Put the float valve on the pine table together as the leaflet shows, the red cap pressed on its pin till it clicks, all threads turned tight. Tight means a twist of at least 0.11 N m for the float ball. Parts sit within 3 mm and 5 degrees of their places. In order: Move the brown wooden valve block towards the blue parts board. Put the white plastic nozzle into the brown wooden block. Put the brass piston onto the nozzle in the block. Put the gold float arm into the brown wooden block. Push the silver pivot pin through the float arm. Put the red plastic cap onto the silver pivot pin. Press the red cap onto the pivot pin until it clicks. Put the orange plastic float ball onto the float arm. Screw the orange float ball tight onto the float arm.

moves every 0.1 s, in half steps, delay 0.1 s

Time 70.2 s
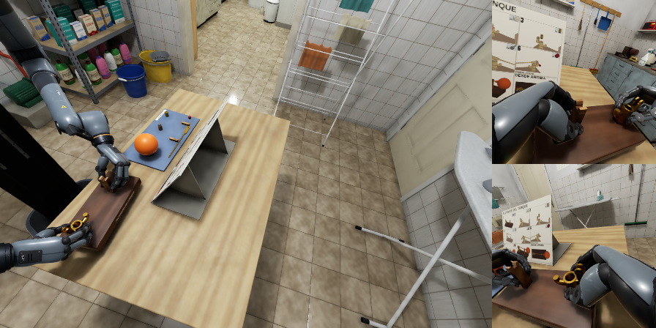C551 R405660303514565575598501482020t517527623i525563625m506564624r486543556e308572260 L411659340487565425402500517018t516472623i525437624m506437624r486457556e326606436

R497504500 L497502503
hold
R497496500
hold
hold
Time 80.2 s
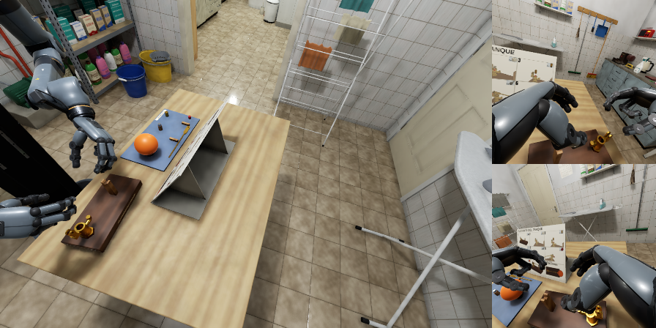C551 R405627307513565575598501482050t517513623i527580625m506580624r487540566e301553250 L411626336488565425401501517050t517487623i527420624m506420624r487460566e340602449

R499500498 Le553476537
Le537482524
hold
hold
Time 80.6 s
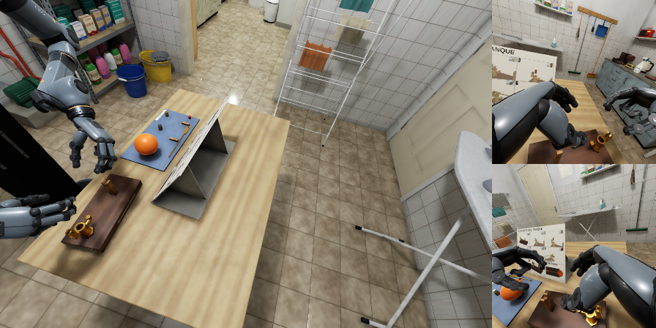C551 R405627307513565575598501482050t517513623i527580625m506580624r487540566e301553250 L411626336488565425401501517050t517487623i527420624m506420624r487460566e348598454

hold
Li500499500
Lt500505501i501493502m500509497
Lt500514501i502484502m500525483
Lt500521499i502482500m500533465
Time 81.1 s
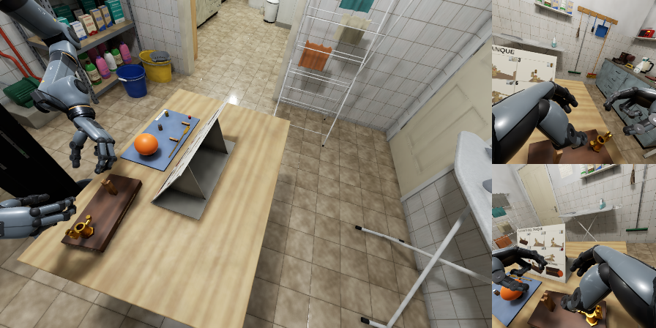C551 R405627307513565575598501482050t517513623i527580625m506580624r487540566e301553250 L411626336487565425401501517054t517492624i527412626m506431619r487460566e348598454

Lt501521498i502482498m500526460
Lt500514497m500512469
hold
Li500498500m500500493
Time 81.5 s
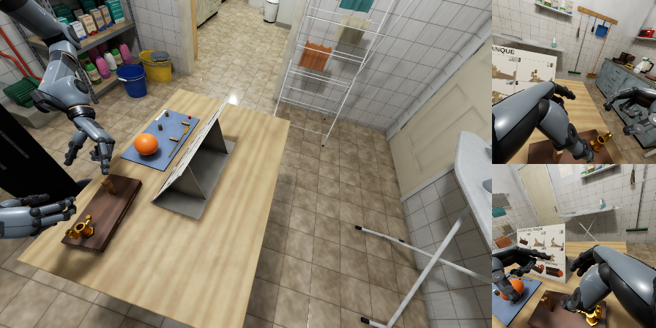C551 R405627307513565575598501482050t517513623i527580625m506580624r487540566e301553250 L411626336487565425401501517070t517512622i529395623m506456578r487460566e348598454

Lt500501500m500500497
hold
Ri500501500
Rt500496501i501506501m500491497
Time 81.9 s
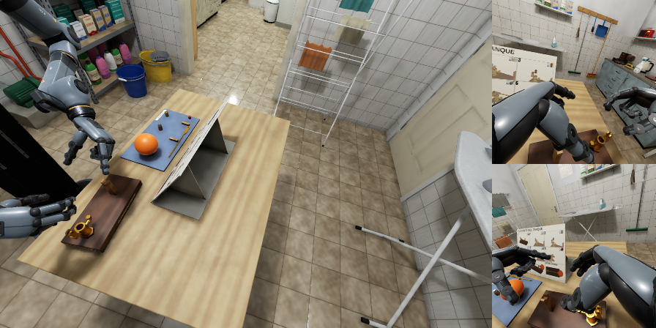C551 R405627307513565575598501482051t517513623i527580625m506580624r487540566e301553250 L411626336487565425401501517071t517513622i529395624m506456575r487460566e348598454

Rt499487501i501515501m500478485
Rt500479500i502520500m500469468
Rt500479498i502519498m500473456
Rt500486497m500485470
